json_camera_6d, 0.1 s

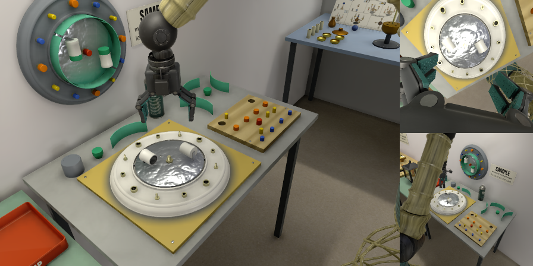R -85 -43 855, 4 81 59, 100 -3 -2, 112. Base. Camera 691, -3 -81 -59
{"arm": {"position": [-0.085, -0.043, 0.855], "rotation": [0.000, -0.592, 0.806, 0.999, -0.032, -0.023], "gripper": 0.112}, "base": [0.000, 0.000, 0.000]}

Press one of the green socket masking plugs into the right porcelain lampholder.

{"arm": {"position": [-0.103, -0.050, 0.860], "rotation": [-0.028, -0.633, 0.774, 0.999, -0.051, -0.005], "gripper": 0.072}, "base": [0.000, 0.000, 0.000]}
